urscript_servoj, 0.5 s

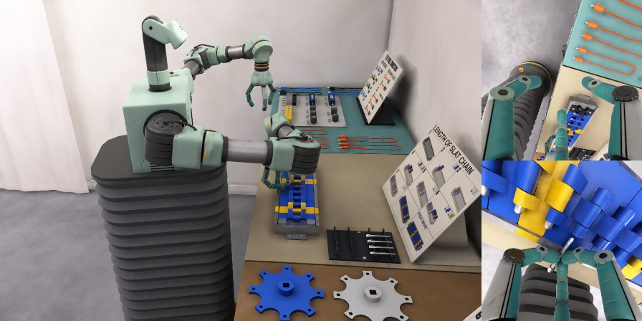R joints 80 5 -96 104 -134 104 -10, 386 60 40, 0 0 -100, -22 -98 1, 3, tips 0 -12 132, 6 5 133, -7 5 132. L joints 110 79 -97 108 -127 126 20, 388 464 213, 0 0 -100, 83 56 0, 72, tips 0 44 146, 38 -22 147, -38 -22 146. Torso joints 398. Base. Camera 173 -1205 807, 6 89 -45, 100 -9 -4
servoj([1.4044, 0.0881, -1.6691, 1.8189, -2.3316, 1.8205, -0.1756]) # right
rq_move(250) # right
set_thumb([0.000, -0.012, 0.132]) # right
set_index([0.006, 0.005, 0.133]) # right
set_middle([-0.007, 0.005, 0.132]) # right
servoj([1.9225, 1.3841, -1.6956, 1.8927, -2.2129, 2.1954, 0.3418]) # left
rq_move(126) # left
set_thumb([0.000, 0.044, 0.146]) # left
set_index([0.038, -0.022, 0.147]) # left
set_middle([-0.038, -0.022, 0.146]) # left
set_torso([0.398])
set_base([0.000, 0.000, 0.0000])

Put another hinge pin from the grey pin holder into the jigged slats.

servoj([1.4049, 0.0986, -1.6701, 1.8095, -2.3297, 1.8075, -0.1966]) # right
rq_move(255) # right
set_thumb([0.000, -0.010, 0.131]) # right
set_index([0.003, 0.002, 0.130]) # right
set_middle([-0.004, 0.002, 0.130]) # right
rq_move(125) # left
set_middle([-0.037, -0.022, 0.146]) # left
set_base([0.000, 0.000, 0.0004])
